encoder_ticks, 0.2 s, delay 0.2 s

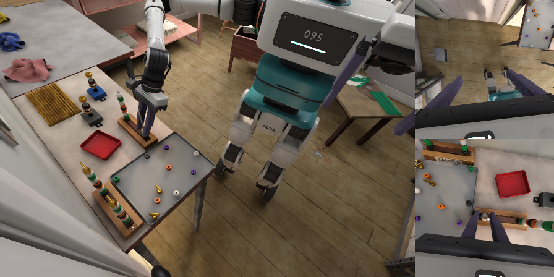R joints 80 76 -94 114 -117 66 59, 476 -393 77, 36 -9 -93, -26 -97 0, 31. L joints 131 37 -94 99 126 -105 65, 380 159 393, 0 0 -100, 0 -100 0, 128. Torso joints 392. Base. Camera 802 9 667, -56 -25 -79, -49 87 8
2957,2917,981,3348,717,2802,2725,31,3539,2474,975,3179,3483,858,2793,128,392,0,0,2048

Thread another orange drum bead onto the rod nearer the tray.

2961,2943,988,3391,717,2818,2736,31,3540,2475,975,3180,3483,858,2794,128,392,0,0,2048
